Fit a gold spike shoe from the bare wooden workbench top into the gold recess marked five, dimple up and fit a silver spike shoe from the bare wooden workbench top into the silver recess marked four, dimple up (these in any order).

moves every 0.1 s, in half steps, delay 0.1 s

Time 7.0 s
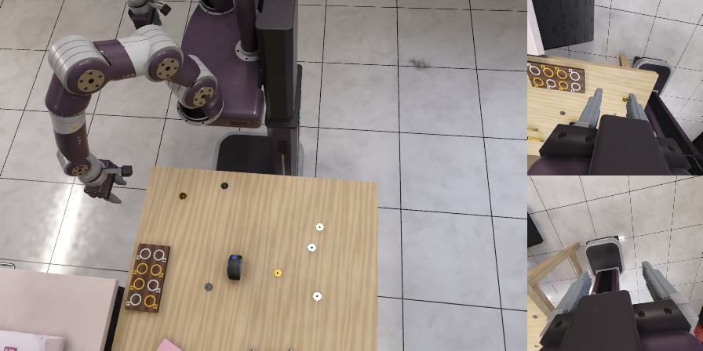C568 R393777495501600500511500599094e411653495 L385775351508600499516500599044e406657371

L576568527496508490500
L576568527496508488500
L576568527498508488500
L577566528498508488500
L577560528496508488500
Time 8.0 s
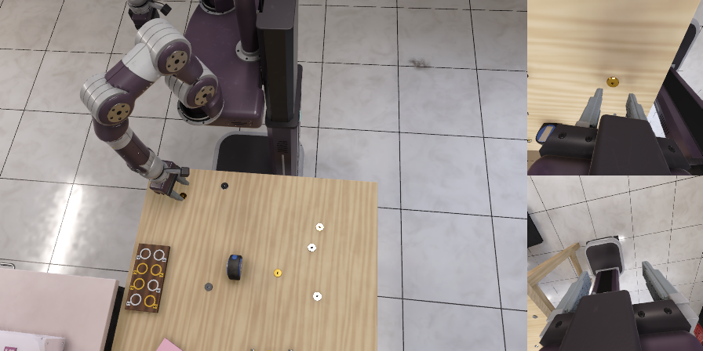C568 R393777495501600500511500599094e411653495 L417809362525597493529499596044e408684370

hold
hold
hold
hold
hold
L502498501
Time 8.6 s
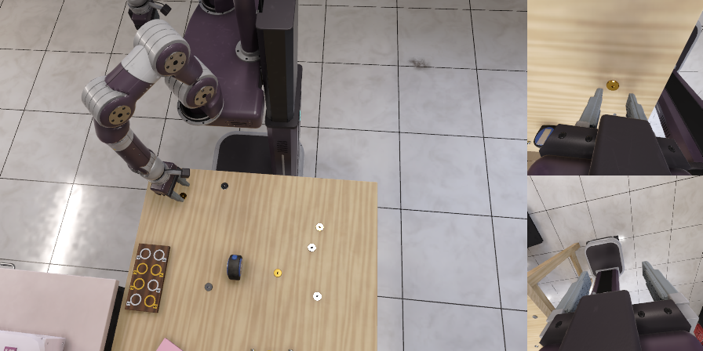C568 R393777495501600500511500599094e411653495 L417809362525597493529499596044e408685371

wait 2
L505506493
L509514489
L506516492
L503514499
L502514501
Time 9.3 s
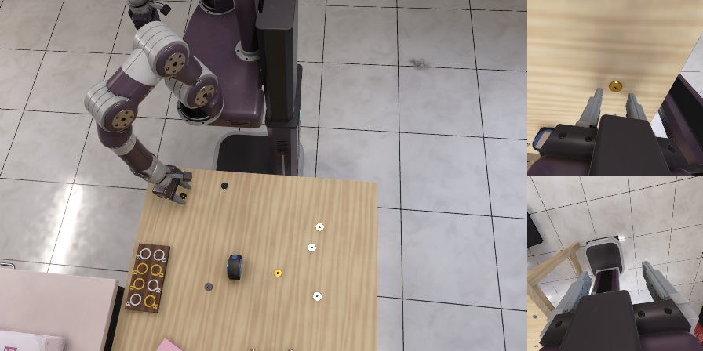C568 R393777495501600500511500599094e411653495 L418812360525597493529499596044e409688369

L500512500
L501508503
hold
hold
hold
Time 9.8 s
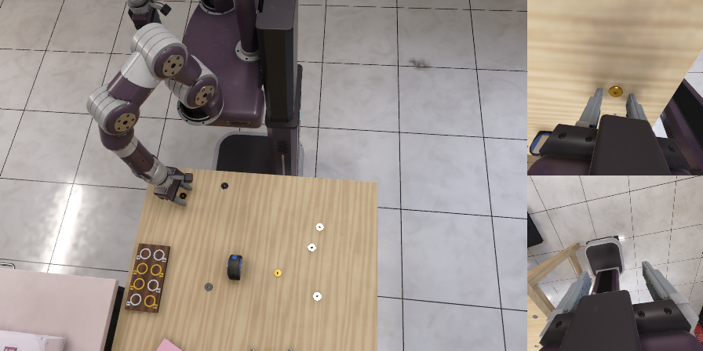C568 R393777495501600500511500599094e411653495 L418815360525597493529500596044e409690369

L502498501
L502498501500500500477
hold
hold
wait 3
L502486501
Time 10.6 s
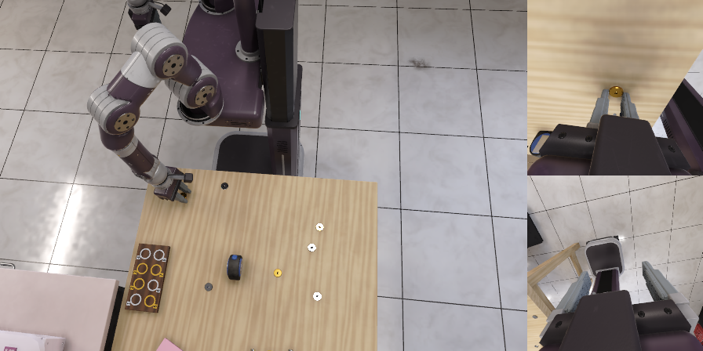C568 R393777495501600500511500599094e411653495 L418815360525597493529500596024e409690369

L502472501
L500458500
L501452498
L496452472
L489458443
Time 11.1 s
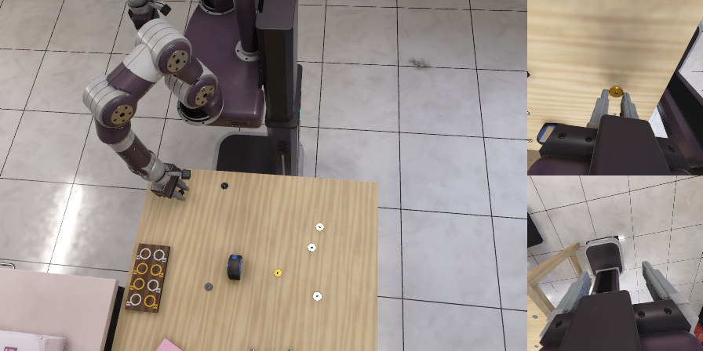C568 R393777495501600500511500599094e411653495 L418805359525597492529500596024e410679368

L484476422
L482492408
L481500405
L481500405
L481498405
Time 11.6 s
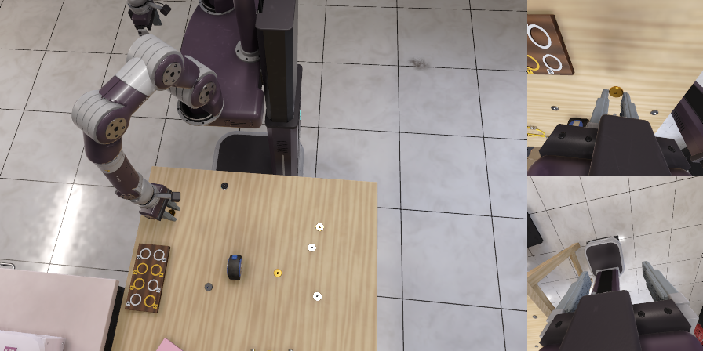C568 R393777495501600500511500599094e411653495 L413801336525597494528499596024e409679352

L481498405
L479498405
L479498405
L481498405
L481498404
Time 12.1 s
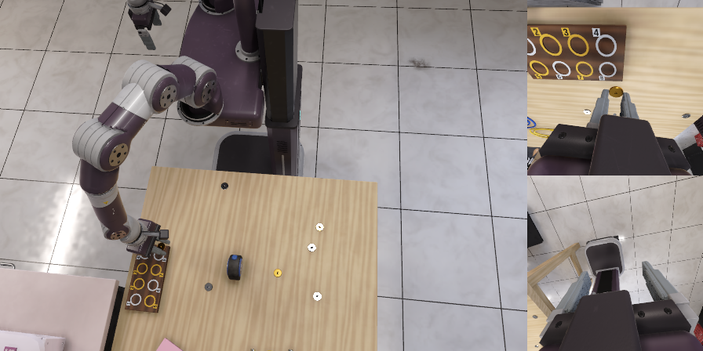C568 R393777495501600500511500599094e411653495 L407801310525596494528499596024e409686341

L481498405
L481500405
L479502405
L483508411
L488526439
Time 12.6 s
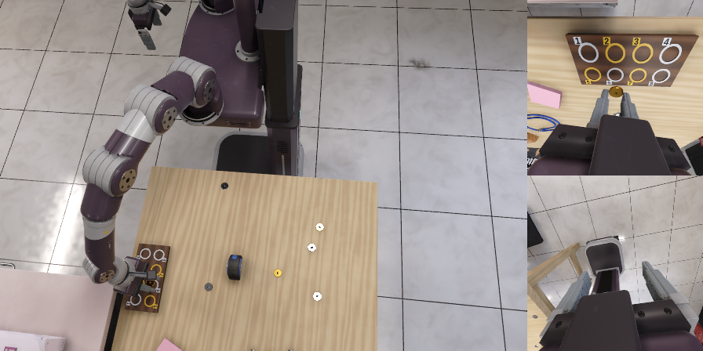C568 R393777495501600500511500599094e411653495 L401801284526596494528499596024e410701332

L493540469
L498536488
L501524498
L502512501
hold
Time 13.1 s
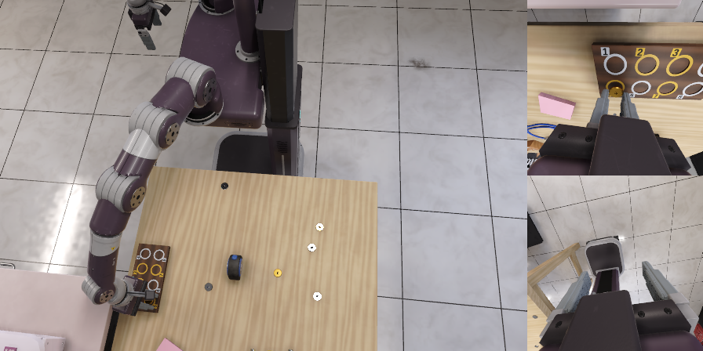C568 R393777495501600500511500599094e411653495 L400810277526596493528499596024e410713330

hold
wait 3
L501496503
hold
L503496503
hold
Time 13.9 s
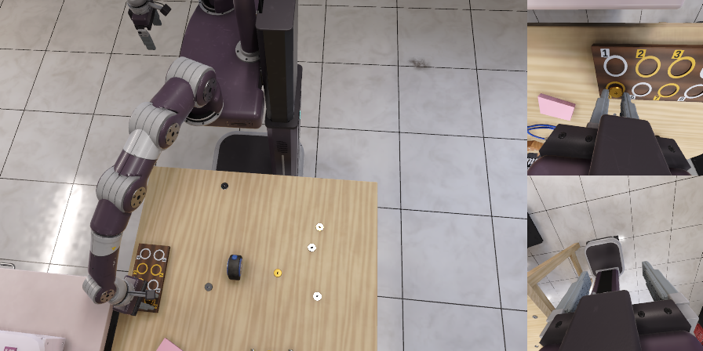C568 R393777495501600500511500599094e411653495 L400810277525596493529500596024e410712330

hold
L500500500
L501504498
L501504498
L502502501
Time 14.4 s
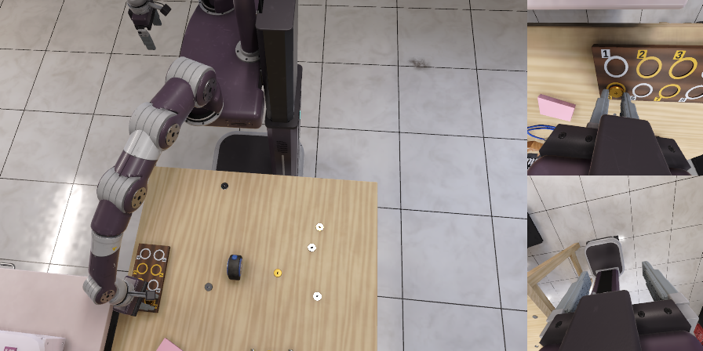C568 R393777495501600500511500599094e411653495 L400811277525596493528500596024e410714330

hold
hold
hold
L501498503499500502505
hold
hold
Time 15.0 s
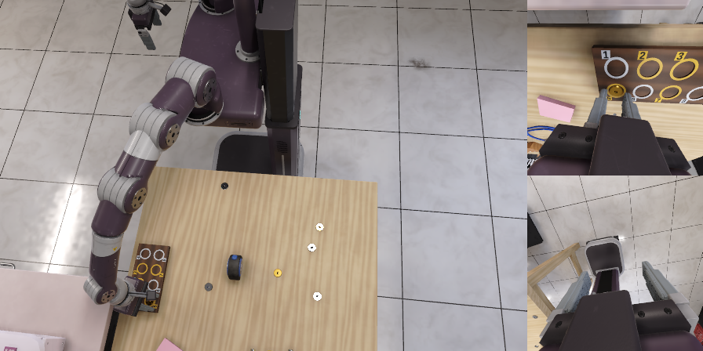C568 R393777495501600500511500599094e411653495 L399811277525597492529500596029e410713330

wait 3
L504488502
L504478502500500500515
L503466503
L509458504
L536466513
